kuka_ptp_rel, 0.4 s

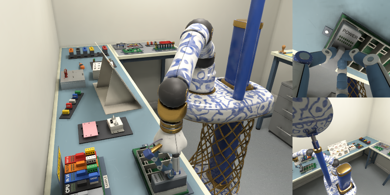R joints -54 55 -3 58 2 68 141, 431 484 90, 0 1 -100, 1 -100 -1, 4, tips 0 -17 145, 5 5 144, -5 5 145. Torso joints 582. Base. Camera 639 939 578, -26 -85 -45, -96 29 0

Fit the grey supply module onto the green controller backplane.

PTP_REL {A1 -0.02, A2 1.01, A3 -0.02, A4 -0.06, A5 0.07, A6 -0.89, A7 -0.02}
GRIP(28.5)
